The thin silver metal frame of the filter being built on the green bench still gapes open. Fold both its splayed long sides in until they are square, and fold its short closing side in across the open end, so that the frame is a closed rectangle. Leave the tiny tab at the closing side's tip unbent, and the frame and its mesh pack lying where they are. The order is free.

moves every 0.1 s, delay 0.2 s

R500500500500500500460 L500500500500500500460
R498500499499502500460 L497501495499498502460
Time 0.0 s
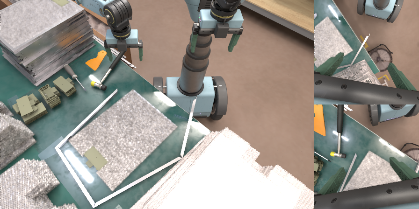C558 R467659403500600500600500503110e420616460 L542621378500600499600500503110e610579406

R496500497497504501460 L493503488498495504460
R493500496495507502460 L488505481497492507460
R491500495493510502460 L484508475496489509460
R489500494492511502469 L483511472496487510460
R489500494493511503500 L483513472496487510460
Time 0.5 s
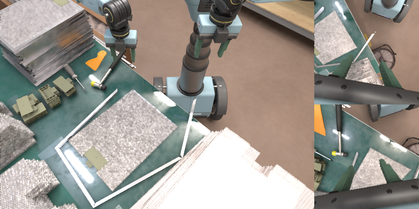C558 R464659402497600493600502492049e419614463 L538623371491599495599509514051e608582405

R489501494493511503500 L484515473495488510463
R490501493492511502500 L484517474495488511500
R489500494492511502500 L485519476495487511500e500511496
R490500494492511503500 L486521477495487510500
R490500494493511503500 L487523478495487510500
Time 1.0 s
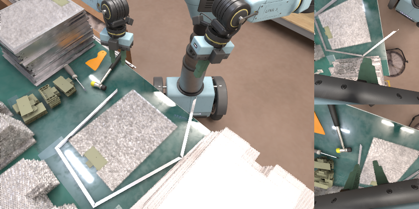C558 R458659398490598481596504471032e418613468 L529631356475595483589530535000e606589403

R489500493493511502500 L487525480496487511500
R489500493492511502500 L488527481496488511500
R490501494492511503500 L489528483495488511500
R490501494493511503500 L490529484495487510500
R489501494493511502500 L491530485496487510500e500513498
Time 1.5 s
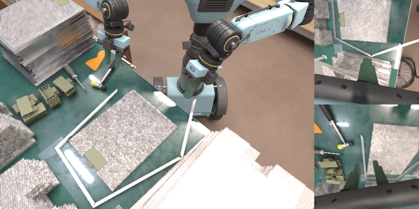C558 R452659394479593469586503450032e418612471 L522647344462586466569551552000e607598400

R489501494493509502500 L492528488496490508500
R491501495495506502500 L494524491497494505500
R494500496497504501500 L496516494499497503500
R497500498 L499507497
R499500500500500500500
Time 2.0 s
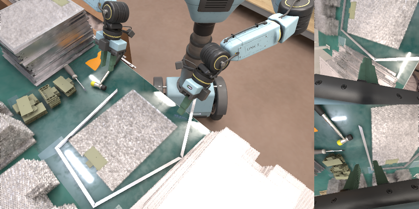C558 R448660392473589464579500439032e418612471 L519659339458580457555560558000e605605399

hold
hold
R500502500 L500502500
R500507500e500508500 L500506500e500506500
R500513500e500516500 L500513500e500514500
R500520500e500520499 L499520500e500520500
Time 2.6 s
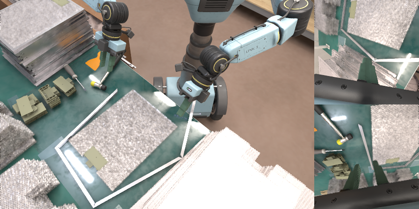C558 R448660392472589464579500439032e418612472 L519660339458580457555560558000e606606399

R500525500e500519500 L499525500e500522500
R500523500e500518500 L500523500e500521500
R500518500e500518500 L500518500e500518500
R500517500e500518500 L500517500e500518500
R500518500e500518500 L500518500e500518500
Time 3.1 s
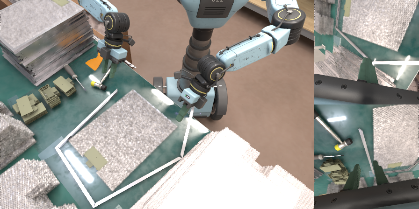C558 R448673392473589464579500439032e418623472 L519672339458580457555560558000e605617399

R500518500e500518500 L500518500e500517500
R500517500e500518500 L500517500e500517500
R500518500e500518500 L500517500e500518500
R500518500e500518500 L500518500e500518500
R500518500e500518500 L500519500e500518500
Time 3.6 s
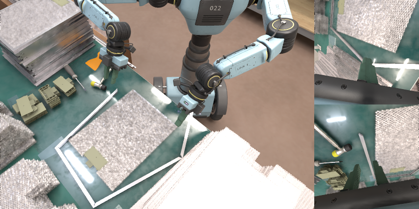C558 R448682392473589464579500439032e418633472 L518682339458580457555560558000e605627399

R500517500e500518500 L500517500e500518500
R500518500e500518500 L500517500e500518500
R500518500e500518500 L500518500e500518500
R500515500e500518500 L500516500e501516500
R500510500e500516500 L500510500e501513500
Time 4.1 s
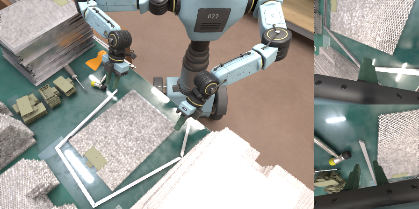C558 R448691392473589464579500439032e418643472 L519691339458580457555560558000e605637399

hold
Re500502499 Le500502501
hold
hold
hold
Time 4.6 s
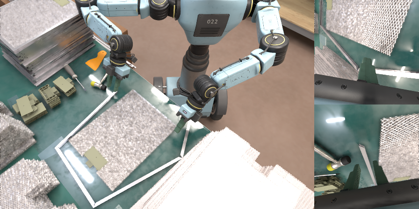C558 R448694392472589464579500439032e418646472 L519694339458580457555560558000e605641399

hold
hold
hold
Re500496499 Le500500501
hold
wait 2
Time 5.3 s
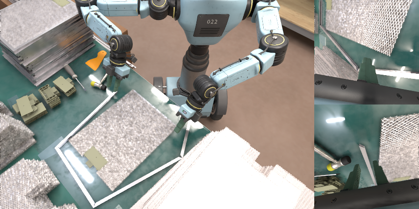C558 R448695392472589464579500439032e418645472 L519694339458580457555560558000e605640399

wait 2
Re501483500 Le499500500
Re502477500
Re503475498
Re504471497
Re505469497
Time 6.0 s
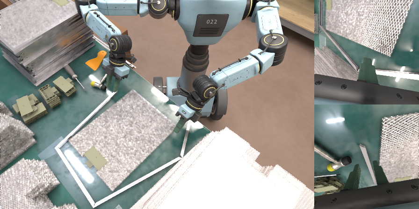C558 R447695392472589464579500438032e419641472 L518694339458580457555560558000e605641399

Re506470497
Re508466497
Re511463496
R500499500e515461494
Re515465494
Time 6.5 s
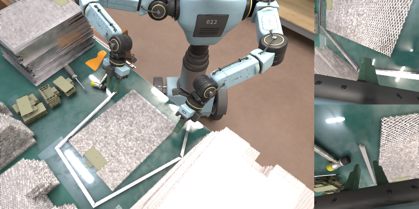C558 R448695392472589464579500439032e423623470 L519694339458580457555560558000e605641399

hold
R501501500e503494498
hold
hold
hold
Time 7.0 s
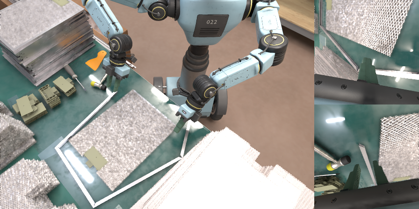C558 R448695392473589464579500439032e427613468 L518694339458580457555560558000e605641399

R500502502 L501503501
R504510507 L504511503
R506516510 L506517504
R504519507 L504519503
R502516503 L502517501
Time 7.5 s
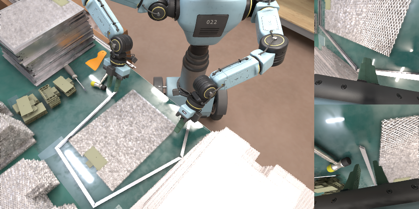C558 R449697394473589464579500439032e426615468 L520697340458580457555560558000e607642399

R501510501 L500512501
R501502501 L499505500
L498503500
L499503500
R500501499 L499503500
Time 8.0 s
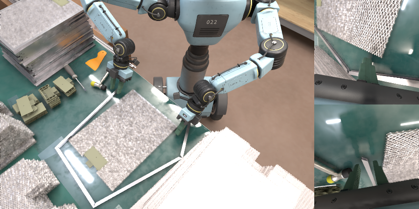C558 R450702395473589464579500439032e425618467 L520704340458580457555560558000e607645399

R500502499 L499503500
L499503500
R500502500 L499502500
hold
hold
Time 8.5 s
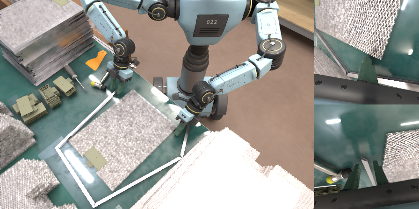C558 R450703395472589464579500439032e425619466 L519705340458580457555560558000e606646399

hold
L499501500
R500501499 L499502500
R500502499 L499503500
R500502499
R500502499 L499504500
R500502499
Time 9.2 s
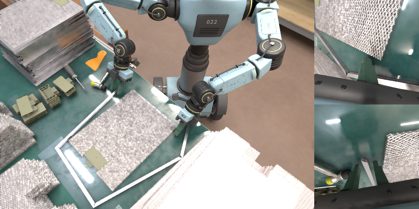C558 R450704395473589464579500439032e424620466 L519705340458580456555560558000e606646399

R500502499
hold
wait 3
R500501499
R500502499
R500503499
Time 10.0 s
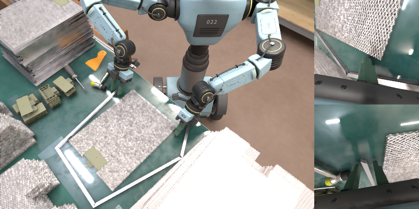C558 R450705394473589464579500439032e424621465 L519705340458580456555560558000e606646399

hold
R500502498
hold
hold
R496500499
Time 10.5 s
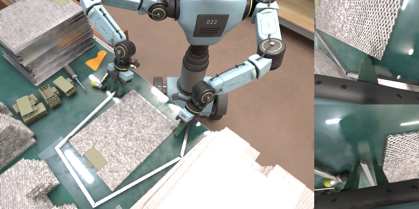C558 R450706394472589464579500439032e424622465 L519705340458580456555560558000e606646399

R492499498500500500494
R494499498
R498500499500500500494
hold
R500500500500500500494
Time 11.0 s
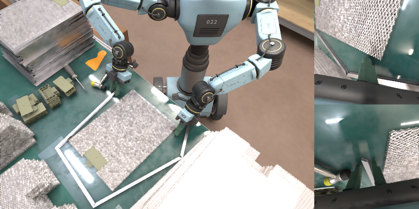C558 R448705393473589464579500439020e424621466 L519705340458580456555560558000e606646399

hold
R499500499500500500495
R499501499
R500501500
R502501503500499500500
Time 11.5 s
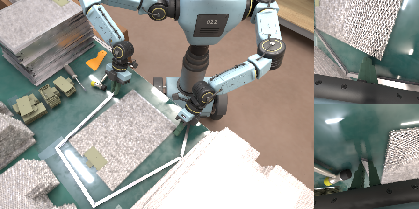C558 R448705393473589464579500439012e424621466 L519705340458580456555560558000e606646399

R504501506500498500497
R505501509500498500504
R506501510500498500500
R505501509500497500500
R503501507
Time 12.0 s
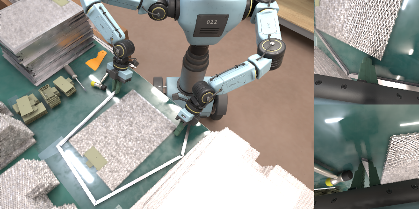C558 R450705396473589463580500441011e424619468 L519705340458580456555560558000e606646399

hold
R500501501501500500512
hold
hold
R500500499
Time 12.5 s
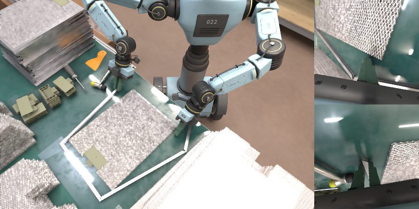C558 R451705399474589463582500442023e425618469 L519705340458580456555560558000e606646399

R500499499
R500493499
R501486499
R508486498500503500500
R515491497500507500494e500504486
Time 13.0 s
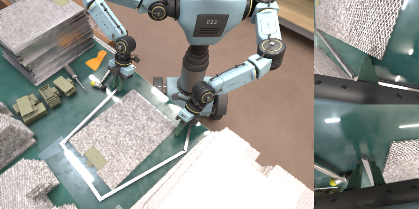C558 R451702399474589463582500442023e426615469 L519705340458580456555560558000e606646399

R519499497500509500500
R519505497500510499494
R513512497500507499500
R507516498500503500496
R502511499
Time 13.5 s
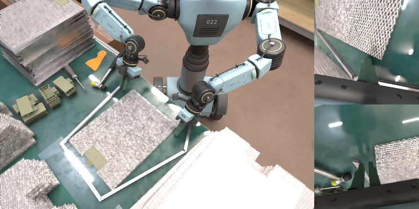C558 R460703398469589467572500431006e426620458 L519705340458580456555560558000e606646399

R500504500500500500497
hold
hold
R503500497 L496500503
R506500495 L494498506
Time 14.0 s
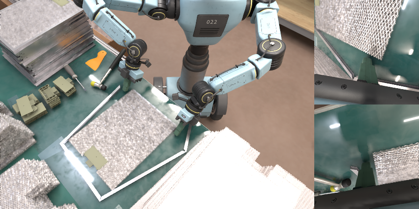C558 R460705398469589467572500431000e426620456 L519705340458580456555560558000e606646399

R507500494 L492498507500501500500
R507500495500501500500 L495498505
R509501496500502500500 L499499501500502501500
R514501496499503499500 L501498499500504501500
R519501496499504499500 L504498495501505501500
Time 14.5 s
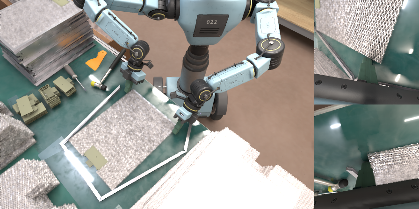C558 R464705396467589469571501429000e429618449 L518704342458580456556560557000e606646399

R522501496499504498500 L504498494501506501500
R518502495499502498500 L503499496501505501500
R511502495 L500500499
R506502494 L498502501
R505502493 L498503501
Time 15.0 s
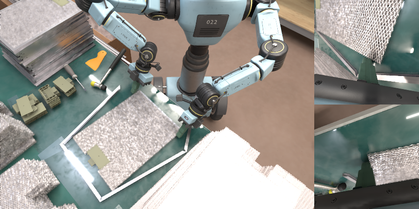C558 R471705395465589471566501425000e436614440 L522704337456580459560560553000e608647398

R504501492 L498503500
R502500491 L495503499
R493499487 L487503494
R486498484 L479503491
R485498486 L479503493
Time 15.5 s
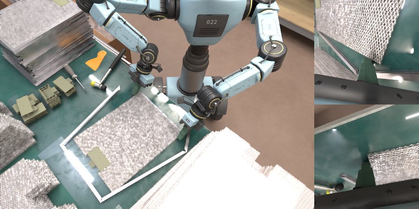C558 R470705392465589471566501425000e436614439 L521704334456580459559560553000e606649399

R489499490 L483503498
R493500493 L487503501
R495501496 L488503503
R496501497 L490503505
R497501498 L491503506
